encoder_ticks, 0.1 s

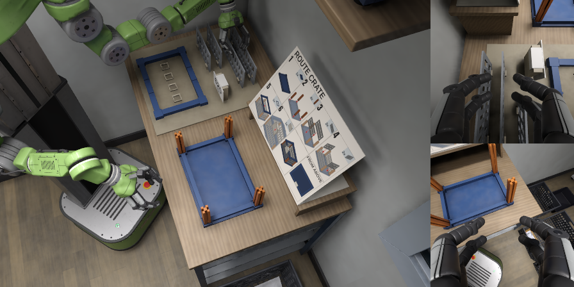R joints -15 -53 82 90 40 -100 107, 467 -54 204, 52 30 -80, 50 -87 0, 58, tips 18 -36 146, 18 37 147, -18 37 146, -18 -37 146. L joints 69 20 52 29 84 -137 41, 381 621 157, 43 -31 -85, -63 -78 -4, 35, tips 18 25 147, 18 -26 146, -18 -25 147, -18 25 146. Torso joints 736. Base. Camera 852 -290 1268, -26 40 -88, 86 52 -2
1882,1447,2979,3068,2500,916,3267,58,18,-36,146,18,37,147,-18,37,146,-18,-37,146,2833,2278,2637,2382,3008,489,2520,35,18,25,147,18,-26,146,-18,-25,147,-18,25,146,736,0,0,2048

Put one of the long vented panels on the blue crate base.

1881,1447,2979,3068,2500,916,3267,58,18,-36,146,18,37,146,-18,37,146,-18,-37,146,2833,2280,2593,2398,2977,528,2479,26,18,20,147,18,-22,146,-18,-21,147,-18,20,146,736,0,0,2048
